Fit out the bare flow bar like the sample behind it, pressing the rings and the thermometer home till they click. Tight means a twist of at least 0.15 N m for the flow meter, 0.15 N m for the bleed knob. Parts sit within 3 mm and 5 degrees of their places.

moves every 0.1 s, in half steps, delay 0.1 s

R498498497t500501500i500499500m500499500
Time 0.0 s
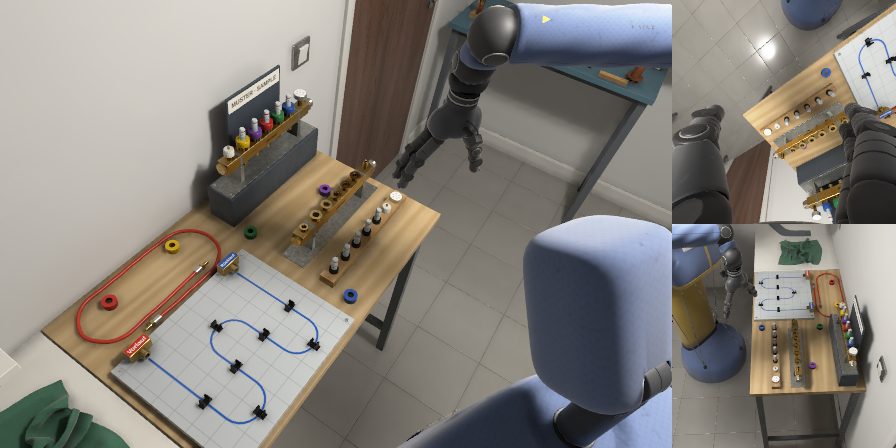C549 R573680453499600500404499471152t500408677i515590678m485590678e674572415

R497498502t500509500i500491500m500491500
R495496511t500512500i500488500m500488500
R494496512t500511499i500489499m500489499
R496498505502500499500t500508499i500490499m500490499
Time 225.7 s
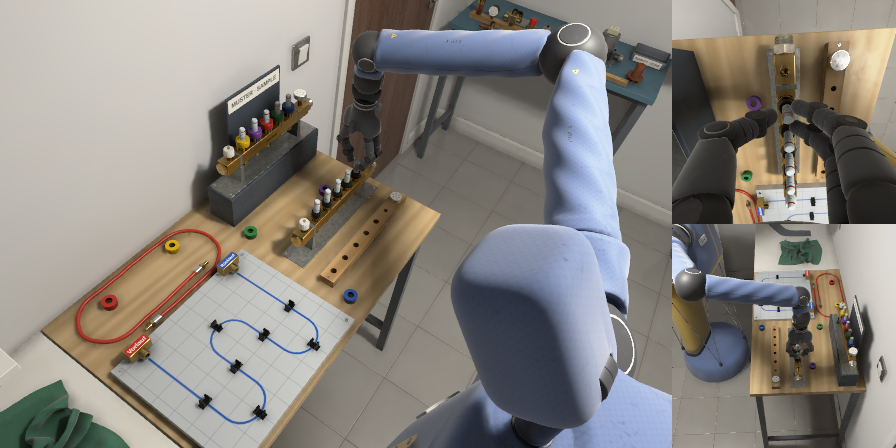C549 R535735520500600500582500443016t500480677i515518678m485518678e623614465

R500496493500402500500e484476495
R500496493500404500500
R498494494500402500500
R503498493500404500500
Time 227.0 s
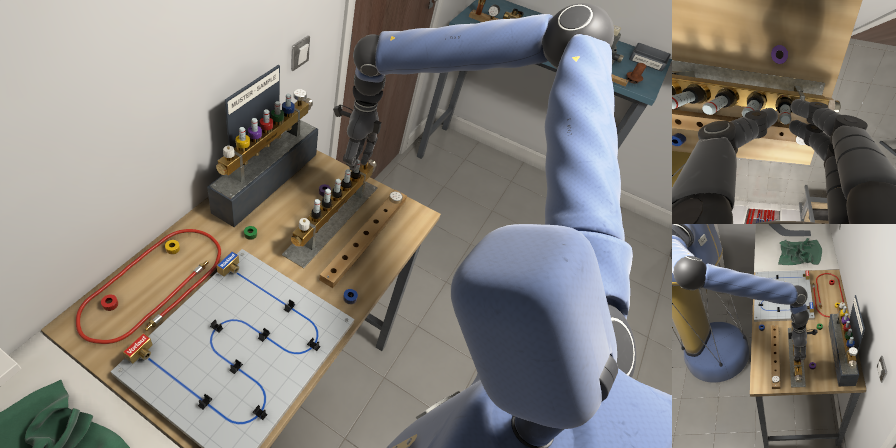C549 R536735519500600500549500587016t500480677i515518678m485518678e620603462

R500498497500502500500t500505500i500494500m500495500e499518508
Re503524510
R500496497500502500500t500505500i500494500m500495500
R499496498500504500500t500501500i500494500m500495500
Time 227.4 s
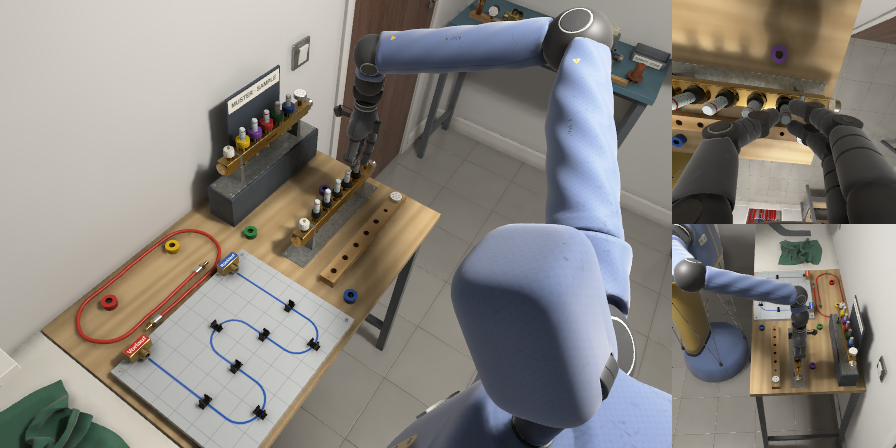C549 R536735519500600500550500587009t500483677i515514679m485515678e621605462

R498496497500506500500i500494500m500495500
R499496496500508500500t500504499i500498499m500498499
R500496497500514500500t500509496i500496497m500495497
R499496498500522500500m500494497
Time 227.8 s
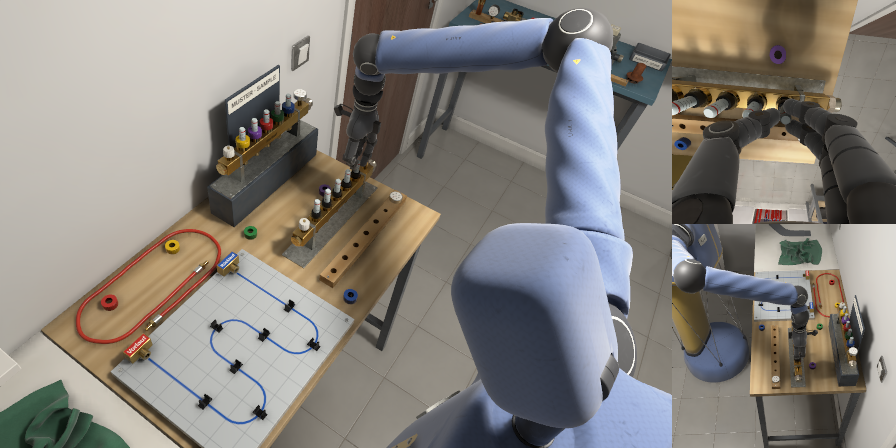C549 R536735519500600500555500584004t500484677i515509678m485513679e621606462

R499496498502544499500t500509496i500496498m500493497
R497496500502568499500t500510496m500492497
R498496501501586502500t500511496i500496499m500491497
R498496501501598502500t500512495i500495498m500489496
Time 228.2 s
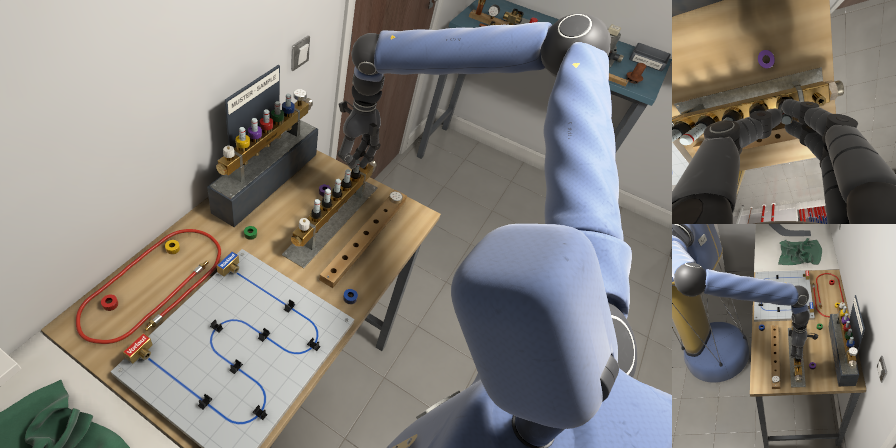C549 R536735519500600500583500556001t500486676i515506676m485513678e622609463

R500496500500600500500e501526509
R500496500500600500500t500513494m500488495
R500496500502600499500
R501496502502600499500e500526507
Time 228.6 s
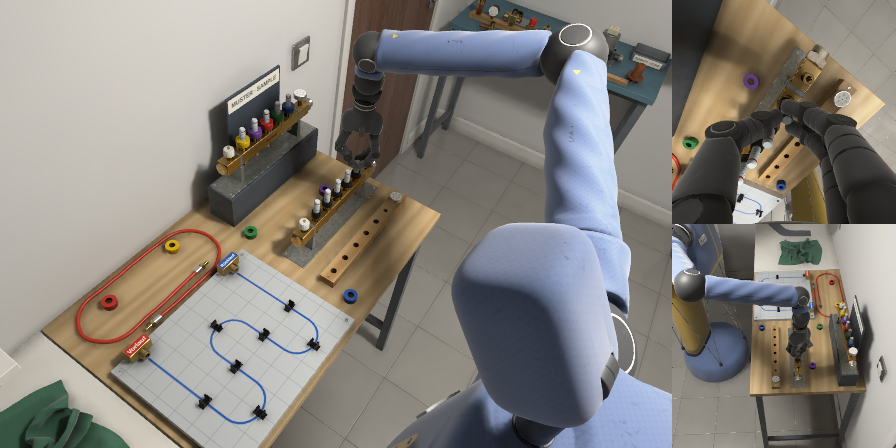C549 R536735519500600500599500485000t500487676i515505676m485512678e624614465

R502496499501600502500
R502496499501600502500
R503496498500598500500e502522506
R503496498502596499500
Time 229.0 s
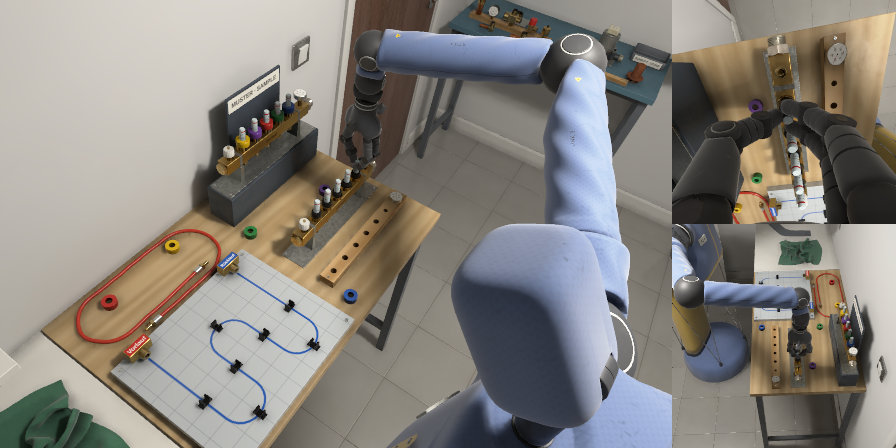C549 R536735520500600500562500421000t500488676i515505676m485512678e627620466

R502496496502596499500
R502496496500594500500e501518504
R502496496500594500500
R501496494502594499500t500512495i500498499m500487494
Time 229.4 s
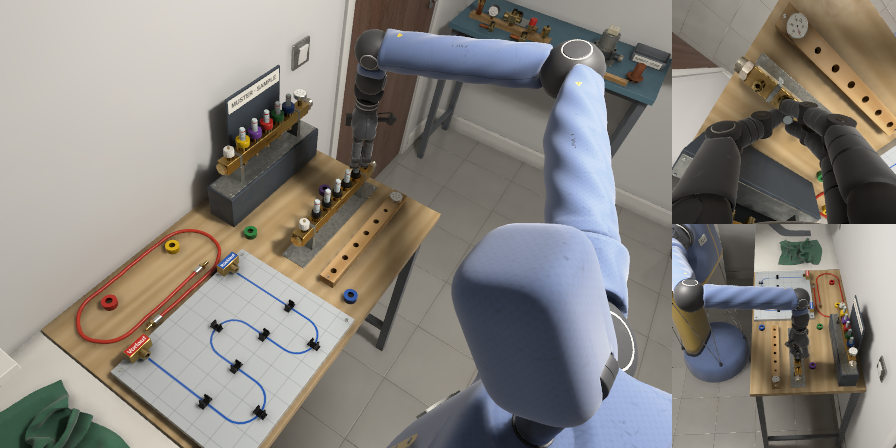C549 R537735520500600500494500400000t500488676i515505676m485512678e628623467

R501496494502596499500
R501496494500596500500e502518503
R500496493501596502500
R500496493500594500500
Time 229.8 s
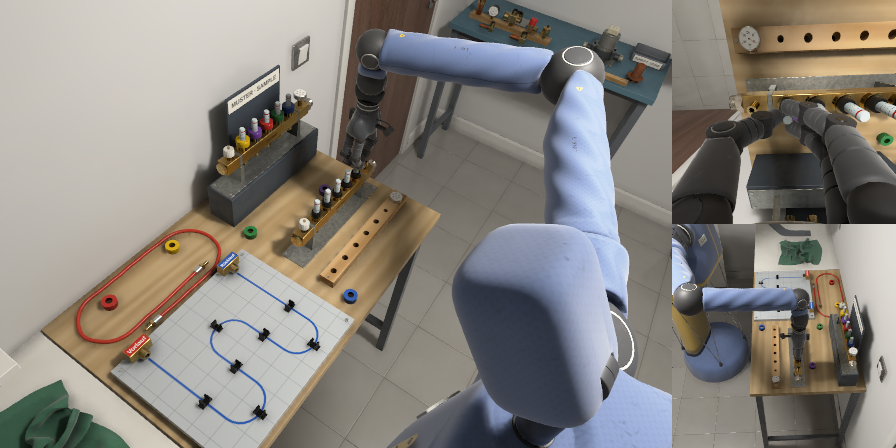C549 R538735520500600500430500429000t500488676i515505676m485512678e630627467

R500496493500594500500e498514504
R497496492500596500500
R497496492502594499500
R497496492502594499500e500516503
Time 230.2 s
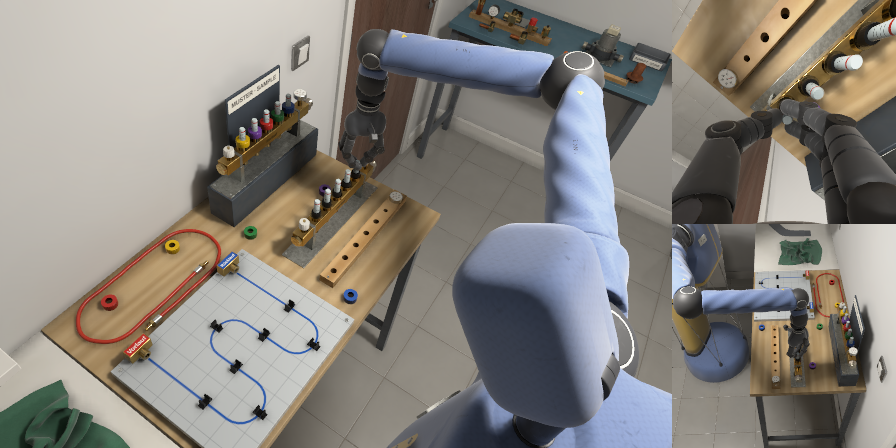C549 R538735519500600500400500493000t500487676i515505676m485512678e631630468

R497496492500596500500i500499500e501512502
R496496495500596500500e495514504
R496496495500594500500
R495496494501596502500
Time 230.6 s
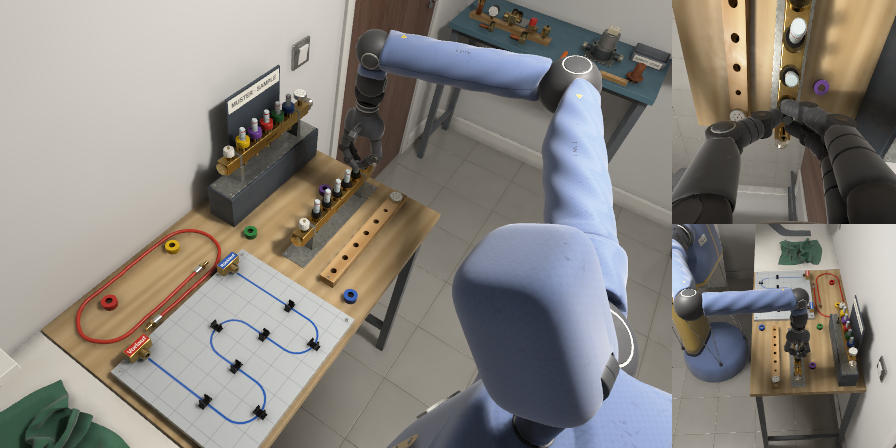C549 R537735518500600500420500560000t500487676i515505676m485512678e631632468

R496496495501596502500e495512504
R496496495500594500500
R495496496502594499500
R496496498502594499500e492508503
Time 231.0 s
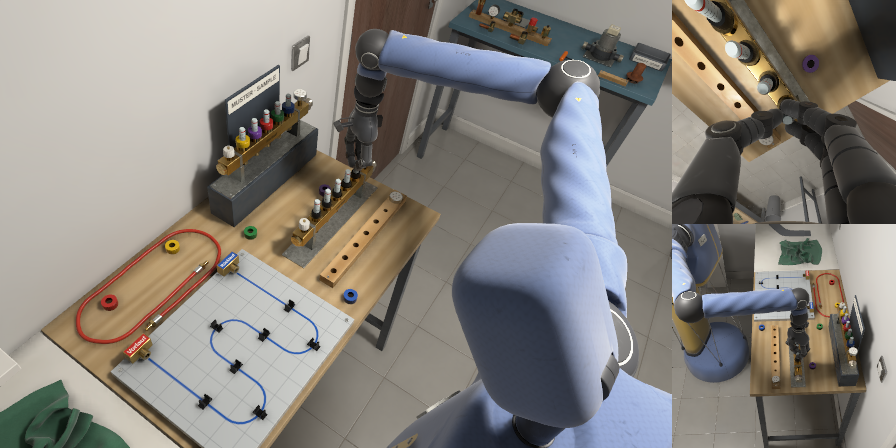C549 R537735518500600500480500598000t500488676i515505676m485512678e631635468

R496496498500570500500i500495498m500490497
R498496497500532500500
hold
hold
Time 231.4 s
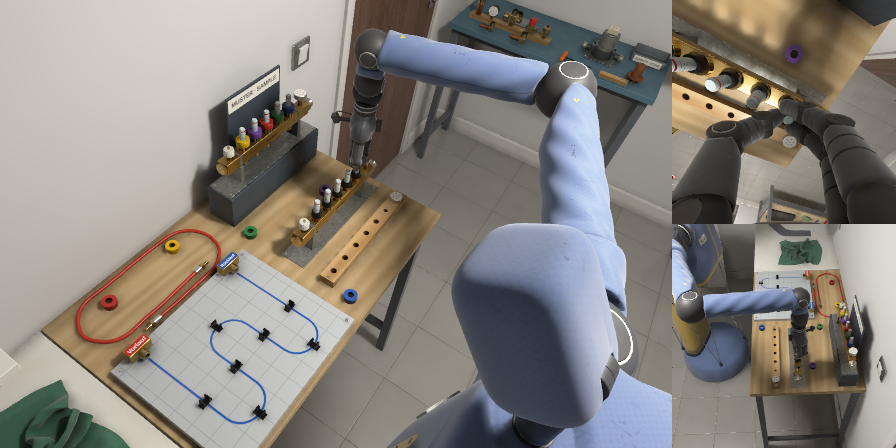C549 R536735518500600500520500598000t500488676i515503675m485512678e631636469

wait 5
R502494499t500509496i500499499m500491497
R502494499501496502500t500499498i500508501m500500498e499486498
R503490500501468502500t500488500i500519502m500510500e498476497
R503488500500440500500t500485501i500522503m500514500e498480497
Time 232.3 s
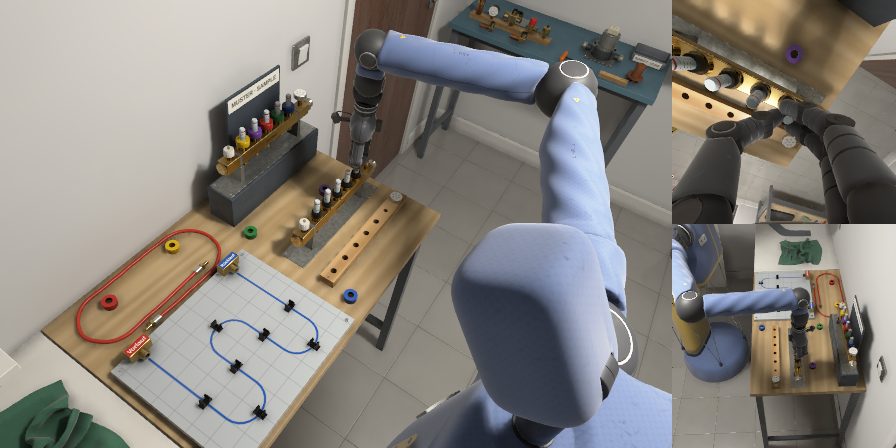C549 R536735518500600500518500598000t500487676i515504675m485512678e631634468

R504488499500422500500t500486502i500523503m500514501e496486498
R503494498500412500500t500493501i500511501m500507501e494490499
R502496499500406500500t500498500i500503500m500502500
R502496499500404500500i500499500
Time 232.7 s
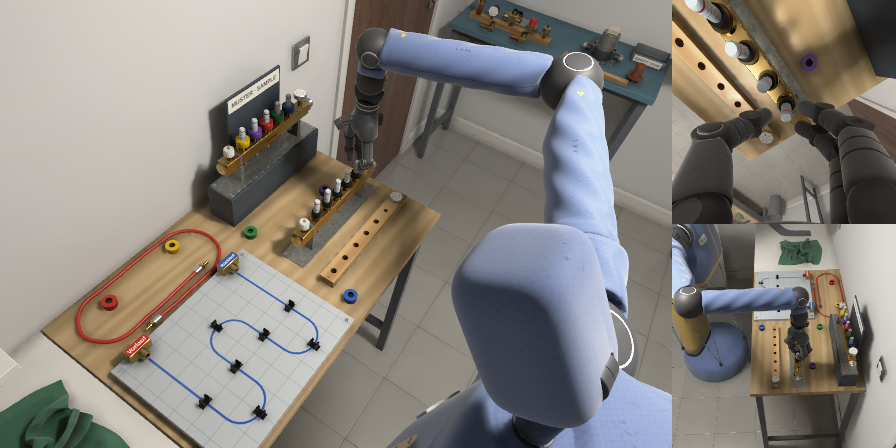C549 R537734518500600500464500593032t500472677i515527678m485526678e631630468

R500496497500404500500e493492500
R500496497500404500500
R502504499500428500500e488492501
R500518497500466500500
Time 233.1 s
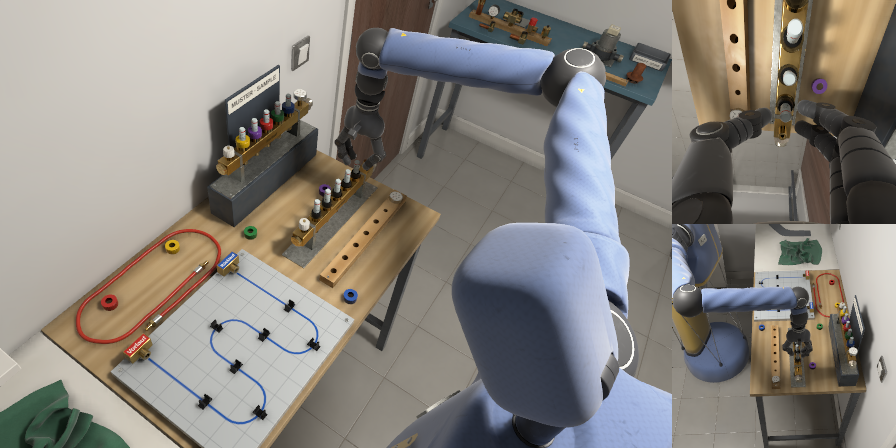C549 R537734519500600500416500554031t500472676i515527678m485526678e631628467

R500528497
R500532497
R500526497500500500500
R499518496
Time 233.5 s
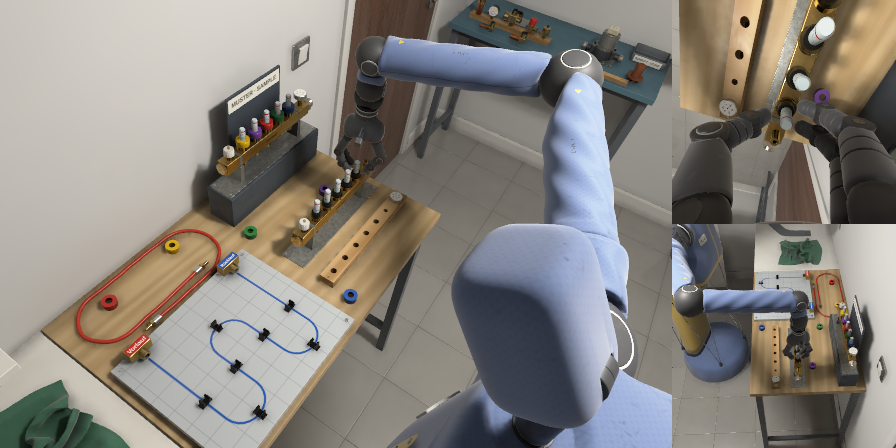C549 R537740519500600500405500532031t500472676i515527678m485526678e630629468

R499510496
hold
hold
hold
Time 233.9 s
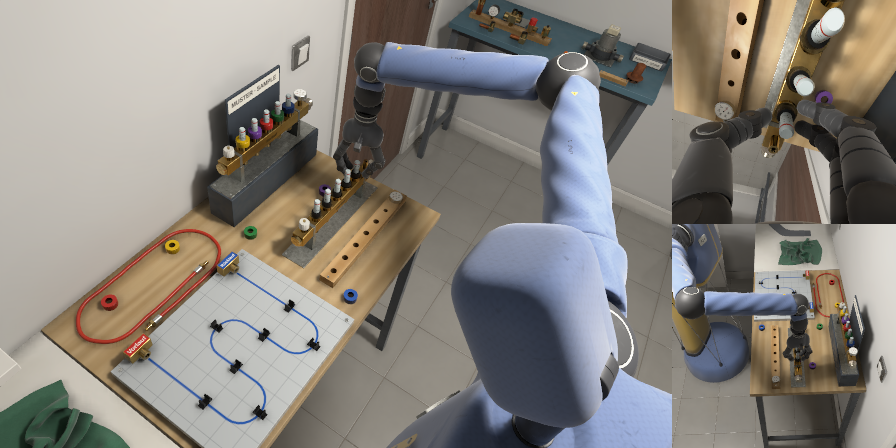C549 R537743519500600500405500531031t500472676i515527678m485526678e630631468

Rt500505500i500495500m500495500
R500496497500502500500
R500496497500504500500t500505500i500495500
Rt500505500i500495500m500495500
R499496496500504500500t500505500i500495500m500495500
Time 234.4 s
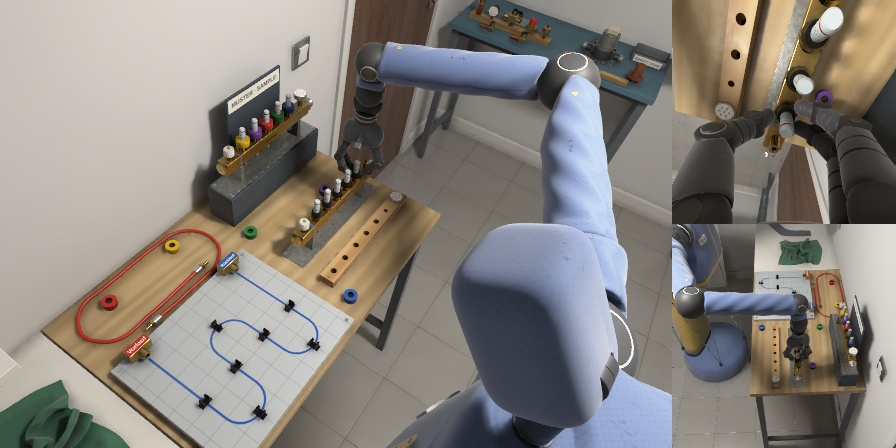C549 R537743519500600500406500533022t500477676i515522678m485522678e630631468

R499496496500506500500t500505500i500495500m500495500
R499496496500508500500t500499500i500494500m500501500
R499496496502510499500t500513495i500491496m500490496
R499496496502512499500t500525488i500482492m500480492
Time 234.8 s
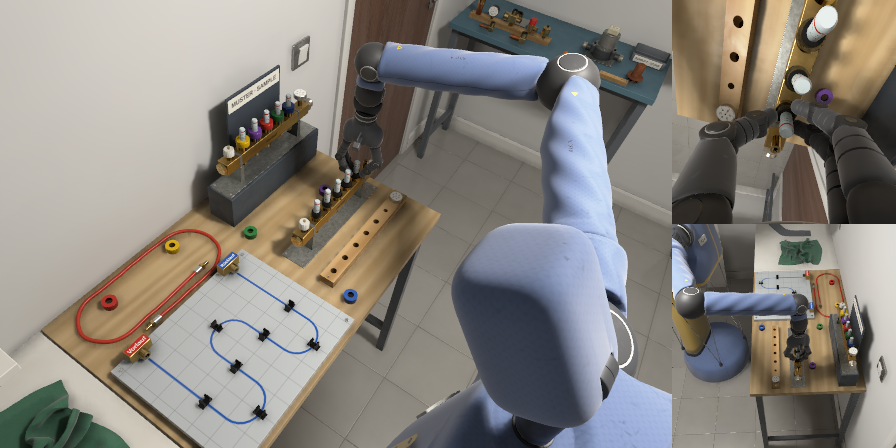C549 R537743519500600500407500537017t500480677i515518679m485520679e630631468

R499496496500516500500t500526488i500482492m500480492
R499496496500524500500i500482492m500480492
R498494497500528500500t500527486i500479491m500478491
R498494497501530502500t500530484i500477489m500475489e498504501
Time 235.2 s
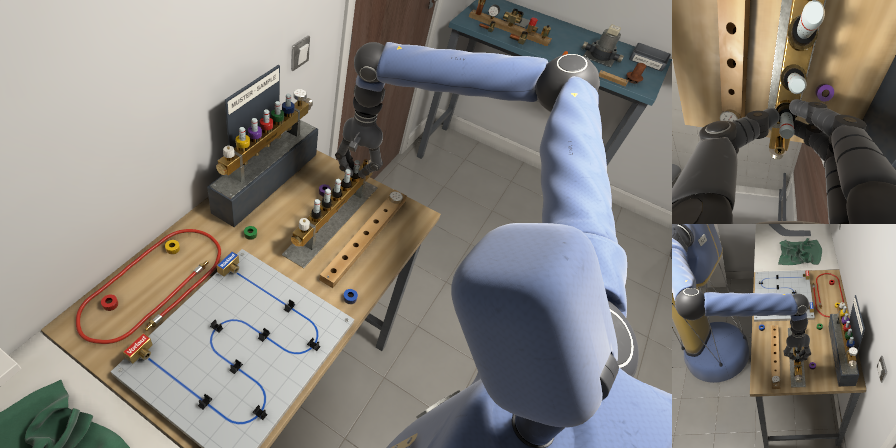C549 R537743518500600500413500549012t500482676i515516678m485518678e630632468

R498496497501530502500t500533482i500474488m500473488
R498494497500524500500
R498494497500516500500
R498494497500512500500i500475488
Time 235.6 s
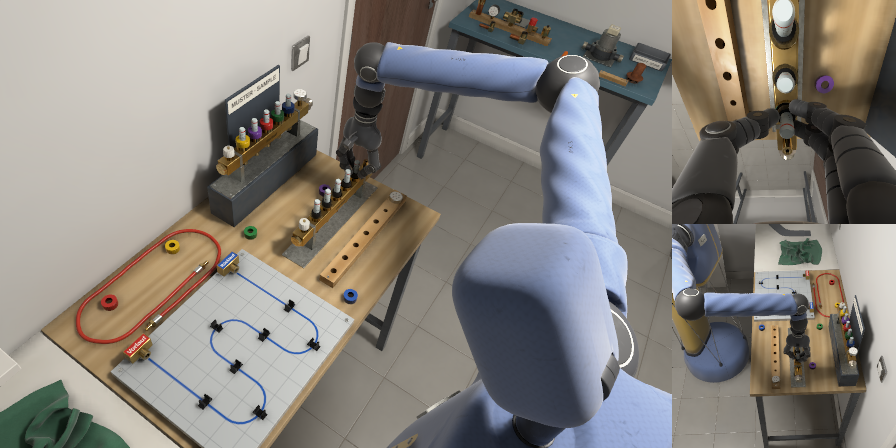C549 R537743518500600500424500565012t500482676i515516678m485518678e630632468

R500496497500498500500
hold
hold
hold
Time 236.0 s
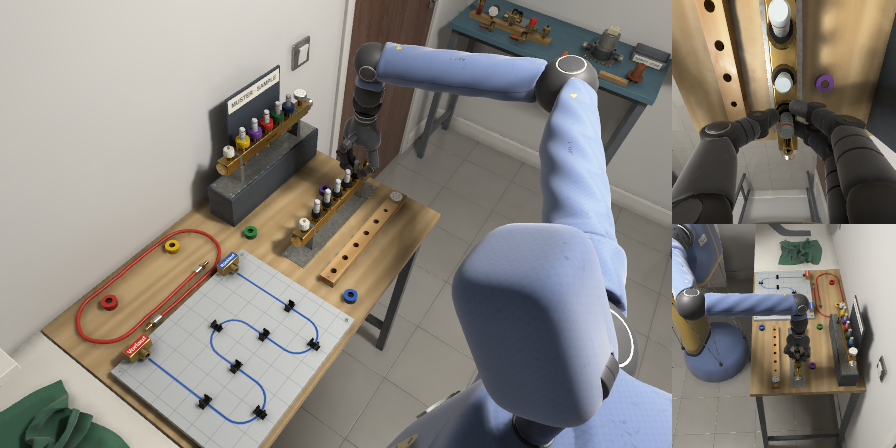C549 R537743518500600500425500566012t500482676i515516678m485517677e630632468

hold
R499496496500506500500e496500501
R499496496500512500500e493492500
hold
hold
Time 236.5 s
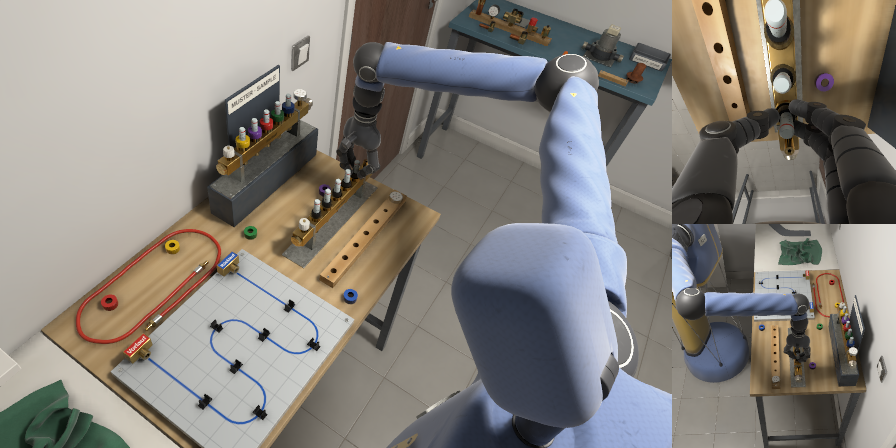C549 R537743518500600500427501568011t500482676i515516678m485517677e629631468

hold
Rt500518492i500487495m500486495
R500494497t500499500i500499500m500499500
R500492497t500499500i500501500m500501500
R500490497t500498500i500502500m500502500
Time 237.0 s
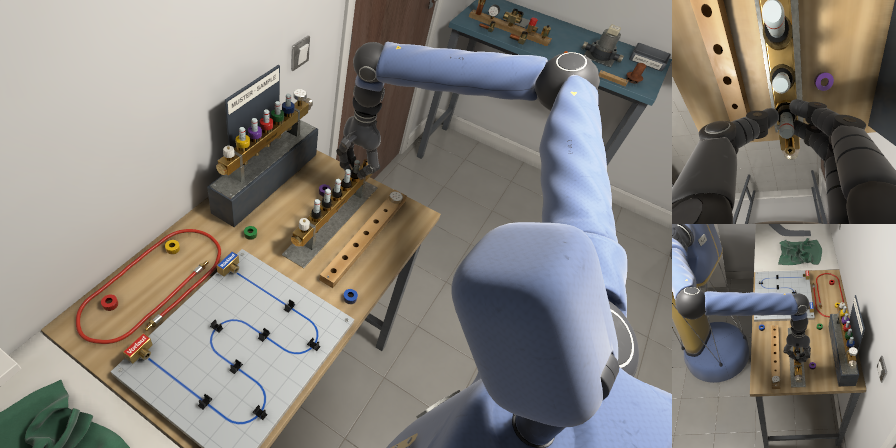C549 R537743518500600500428501569013t500481676i515517678m485518678e629631468

R500480497t500497499i500503499m500503499
R500470497t500492500i500509500m500507500
R499458496t500485500i500517500m500515500
R502452496i500514500m500513500e500470493
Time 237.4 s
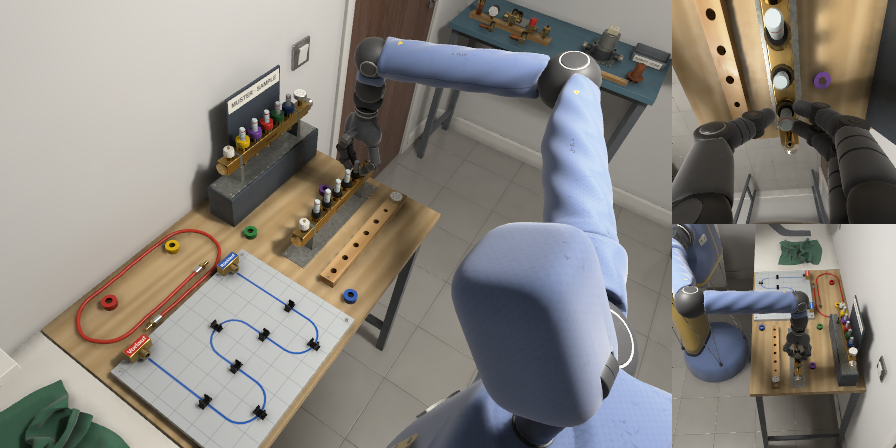C549 R537739518500600500428500570026t500475676i515523678m485524678e630630468

R519448496500498500500t500492500e506456488
R538450495m500503500e527468486
R564470493500496500500
R584496493500492500500
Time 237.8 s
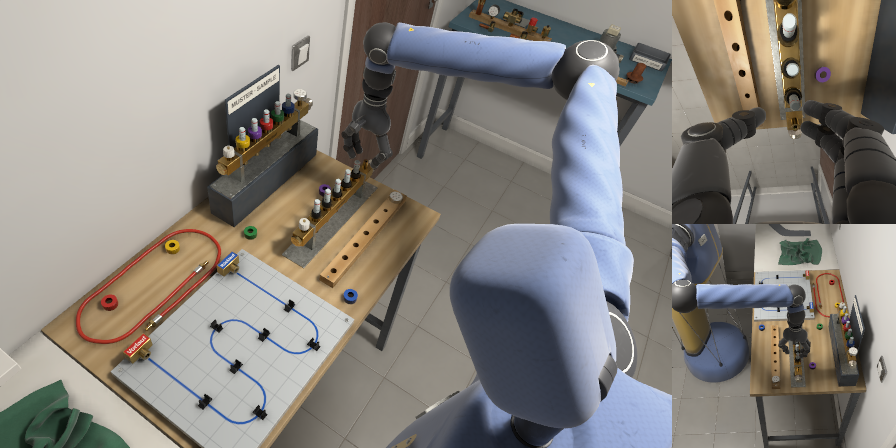C549 R543729518500600500427500569048t500464676i515535678m485535678e634622465

R589526493500492500500
R581546493500492500500
R569558492499492498500e549534489
R557566493500492497500
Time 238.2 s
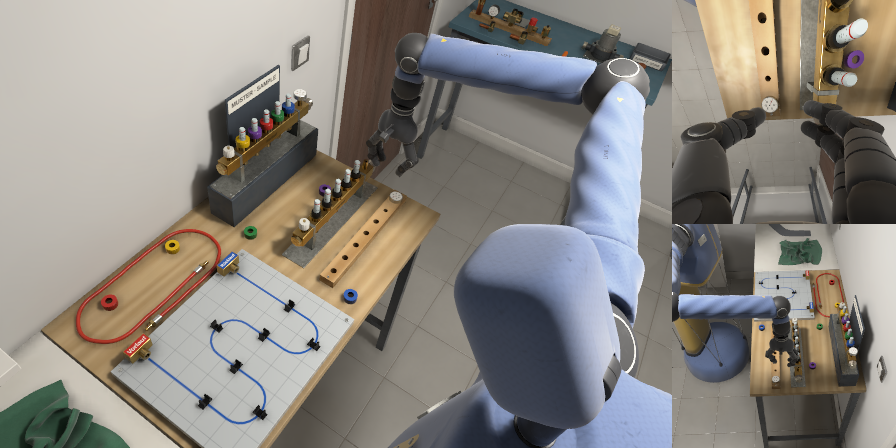C549 R561736517499600500423500564048t500464676i515535678m485535678e650628461

R540566493502494499500
R528564494500494500500
R516554495
R509548496
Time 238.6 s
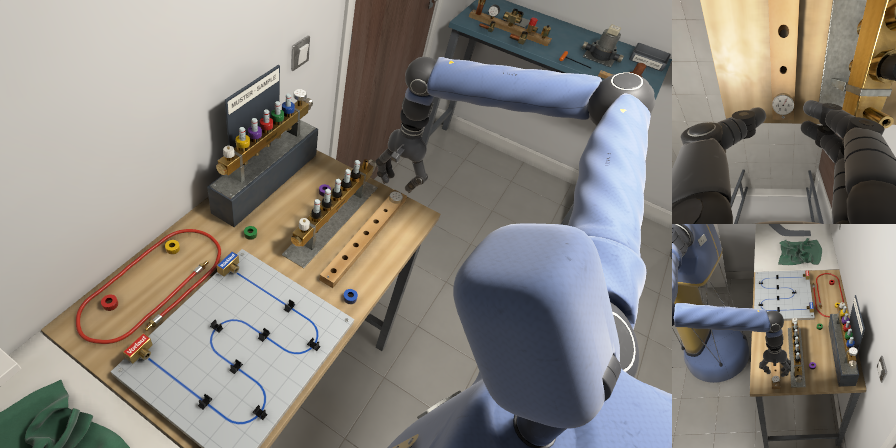C549 R570751517500600500420500560048t500464676i515535678m485535678e656635460

R503536498
R500526497
hold
R500500497
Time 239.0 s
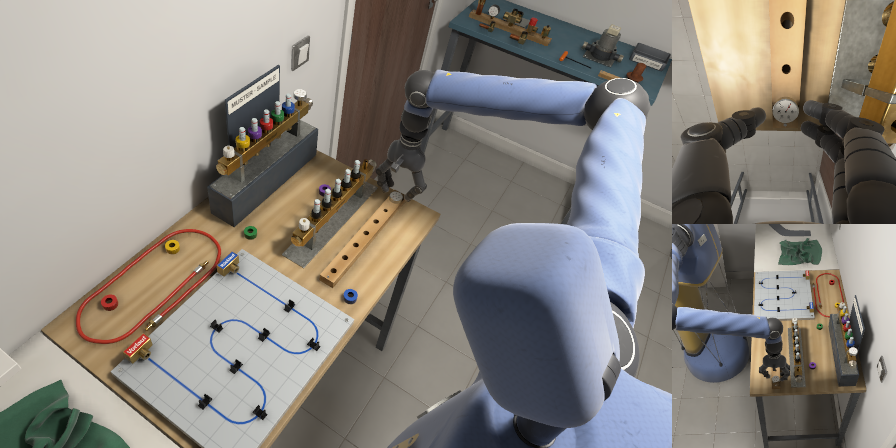C549 R570759517500600500420500560048t500464676i515535678m485535678e656638461

R500496497
hold
R500498497
R499508498
R498516501
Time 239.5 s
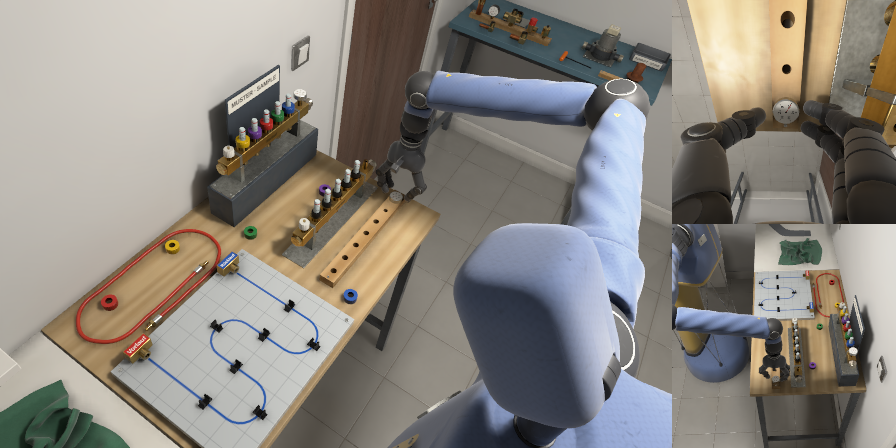C549 R570759517500600500420500560048t500464676i515535678m485535678e656639461

R498518501
R499516498
hold
R500498497
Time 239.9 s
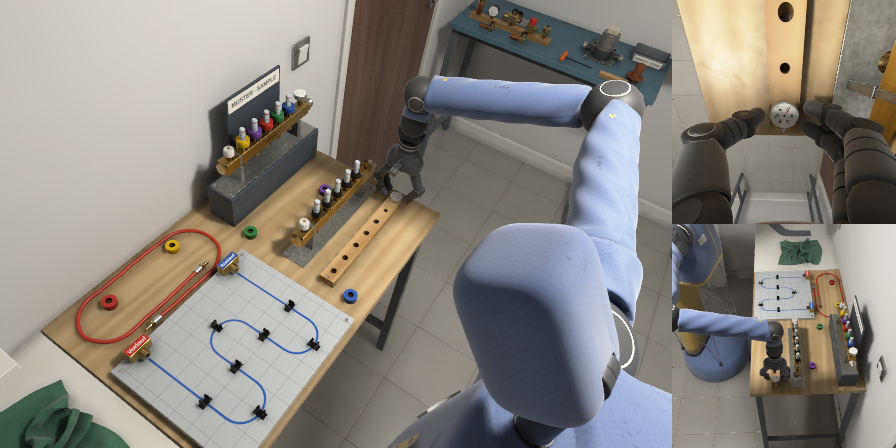C549 R570764517500600500420500560048t500464676i515535678m485535678e655640462

hold
hold
Rt500503500i500496500m500496500
Rt500504500m500495500
Rt500504500i500495500
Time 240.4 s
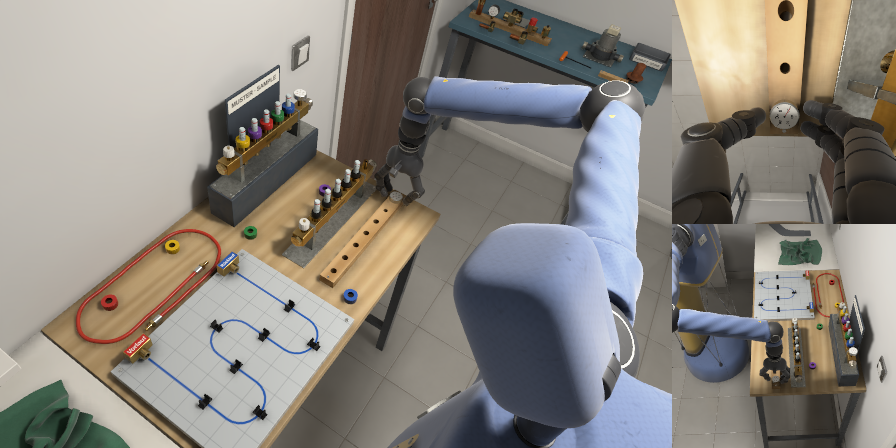C549 R570764517500600500420500560047t500465676i515534678m485534678e655640461

Rt500504500i500496500m500495500
R499496496501498502500t500504500i500496500m500495500
Rt500504500i500496500
R500496497500498500500t500501500i500496500m500495500
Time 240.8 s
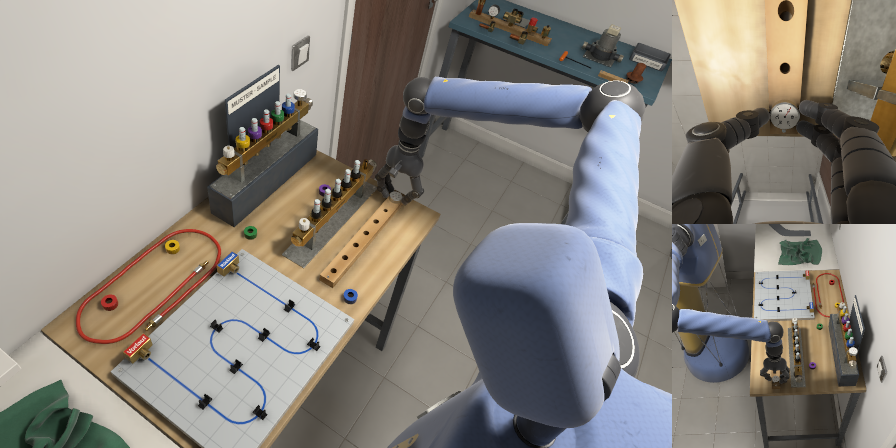C549 R570764517500600500420500560036t500470676i515529678m485528678e656640461

Rt500498500i500496500m500495500
R500498497502498499500t500507498i500495499m500495499
Rt500524492i500485495m500485495
R500496497t500537483i500475490m500475489
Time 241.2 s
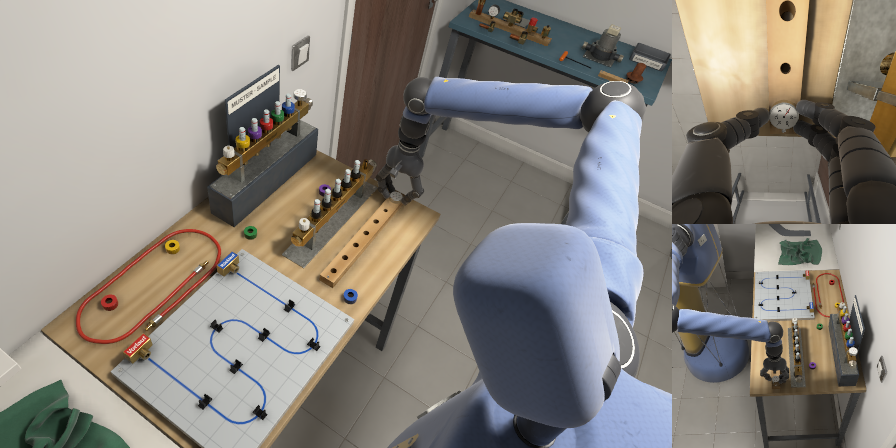C549 R570764517500600500419500559032t500470676i515525678m485524678e656640461

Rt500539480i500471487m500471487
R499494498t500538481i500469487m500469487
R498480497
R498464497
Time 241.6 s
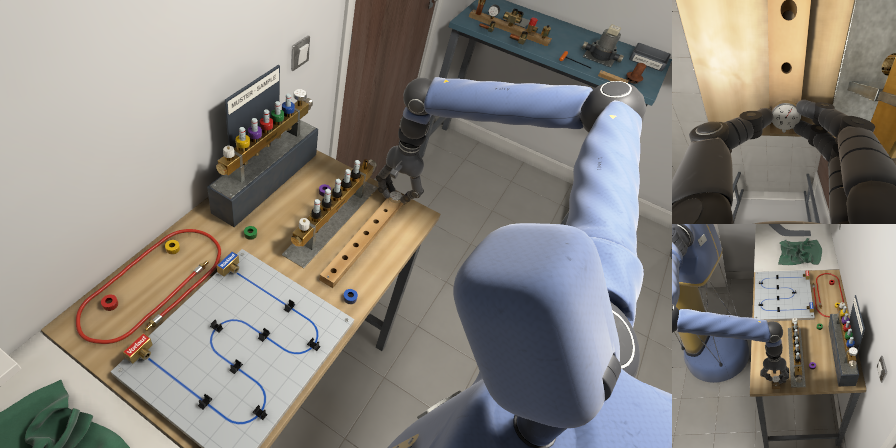C549 R570764517500600501419500558028t500474675i515525678m485524678e656640461

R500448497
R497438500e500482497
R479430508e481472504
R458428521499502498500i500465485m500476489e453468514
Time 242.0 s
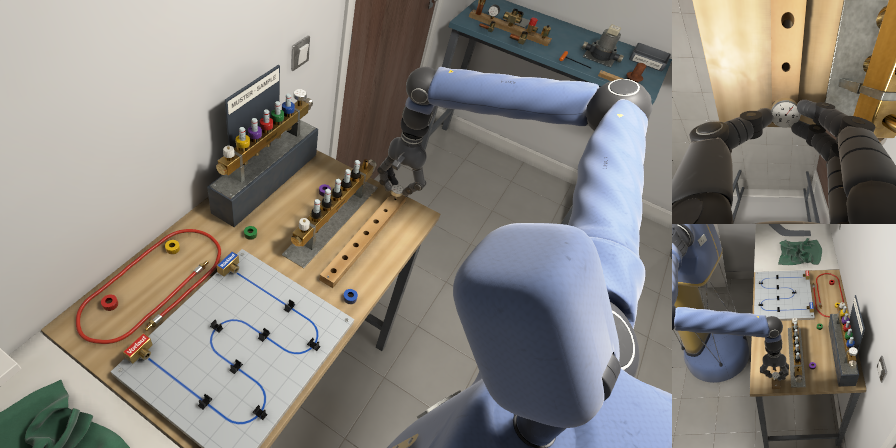C549 R570755517500600501419499558026t500474675i515527678m485520677e657638460

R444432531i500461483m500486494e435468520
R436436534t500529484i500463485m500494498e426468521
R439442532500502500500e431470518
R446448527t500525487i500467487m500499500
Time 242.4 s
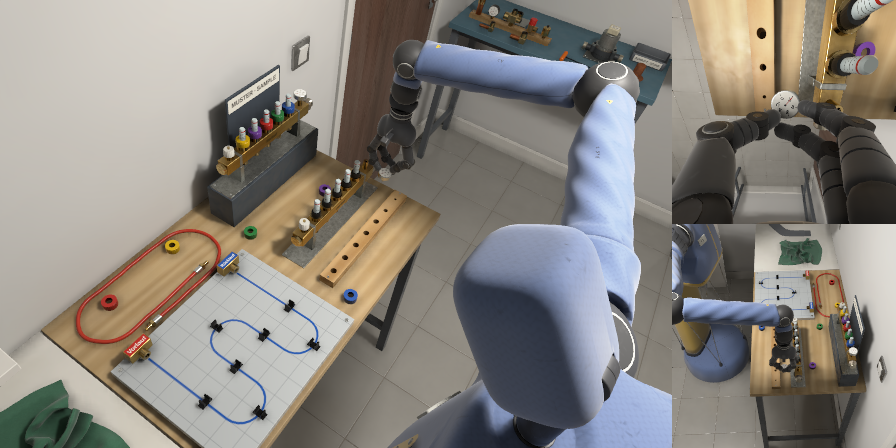C549 R559740524500600500419500559006t500484672i515527678m485498668e646630463

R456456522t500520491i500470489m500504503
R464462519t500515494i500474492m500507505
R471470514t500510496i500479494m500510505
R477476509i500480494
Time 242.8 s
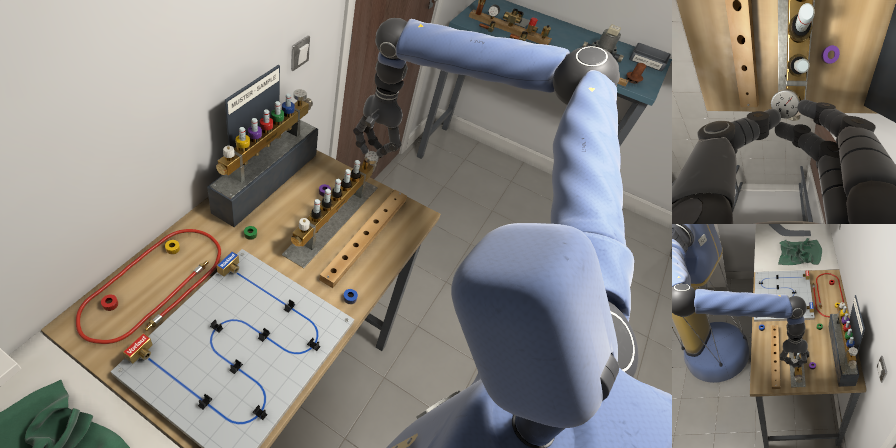C549 R550732529500600500420500560006t500484673i515527679m485499669e635625466

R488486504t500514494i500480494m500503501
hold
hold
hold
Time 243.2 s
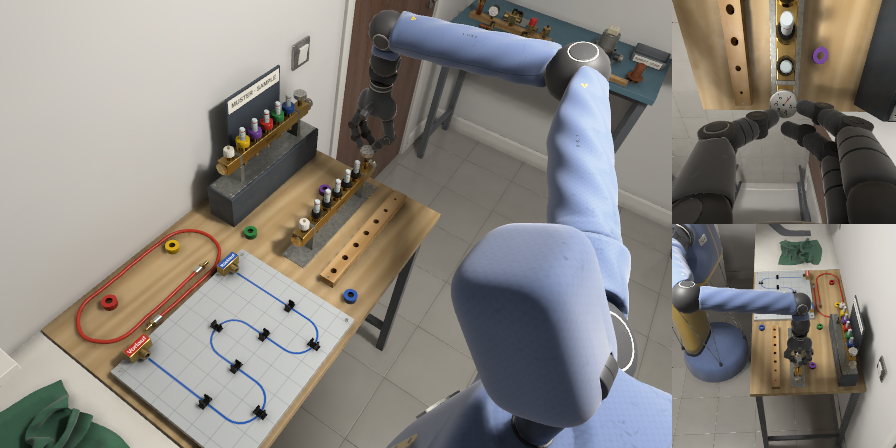C549 R546729532500600500420500560011t500482675i515525679m485507673e631624466

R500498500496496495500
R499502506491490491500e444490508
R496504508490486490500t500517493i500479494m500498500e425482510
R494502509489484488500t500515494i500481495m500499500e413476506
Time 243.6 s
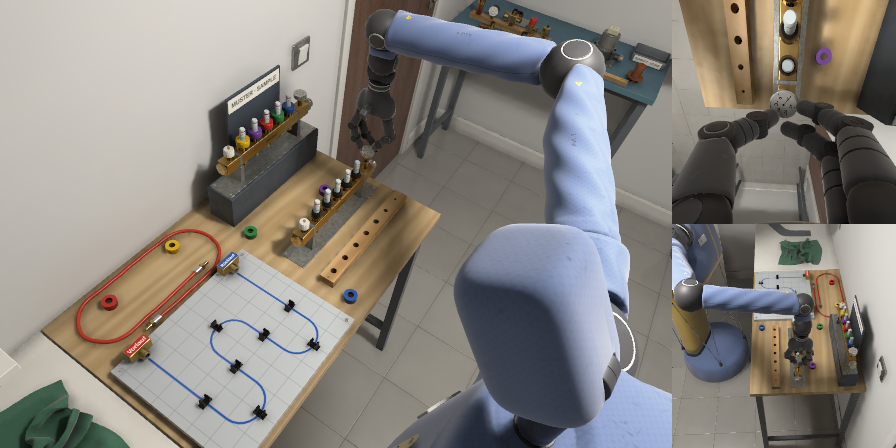C549 R546729532503600497418504557011t500482675i515525679m485506673e626622467

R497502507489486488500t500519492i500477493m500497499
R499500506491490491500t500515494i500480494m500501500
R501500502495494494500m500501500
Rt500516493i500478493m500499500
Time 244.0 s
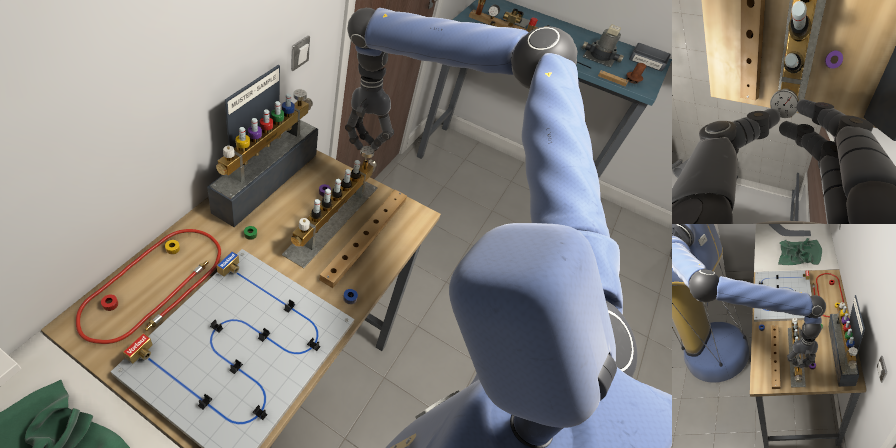C549 R546731534511599489413515548009t500483675i515526679m485504673e611619468

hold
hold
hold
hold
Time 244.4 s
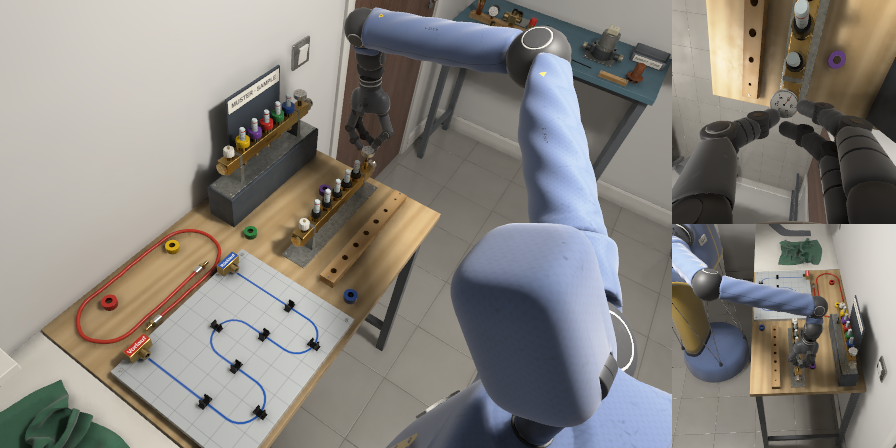C549 R546731535513599489413516547009t500483675i515526679m485504673e609619468

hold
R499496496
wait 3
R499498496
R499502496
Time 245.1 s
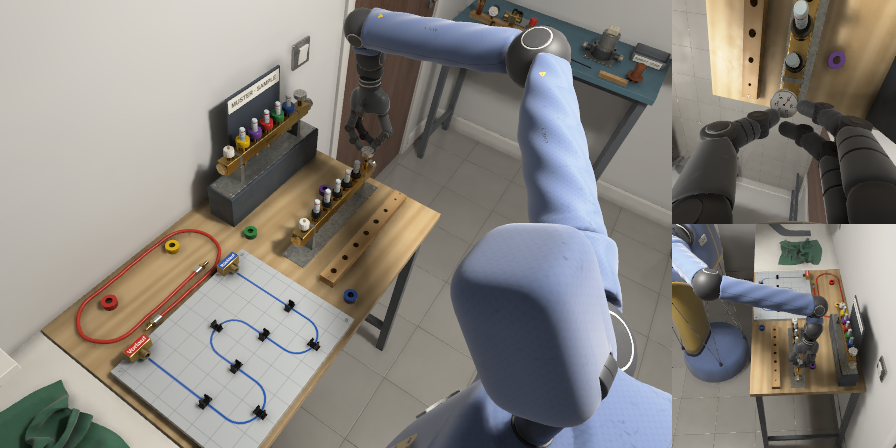C549 R545731535513599489413516547009t500483675i515526679m485504673e609619468

R499504496
R500504497
R500504497
R499504496
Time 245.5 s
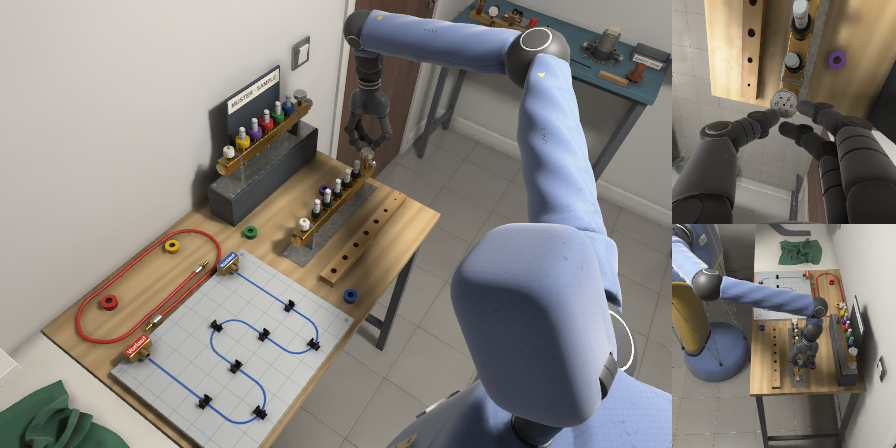C549 R545732535513599489413516547009t500483675i515526679m485504673e609619468

hold
hold
hold
R500496497t500517492i500479494
Rt500513494i500484496
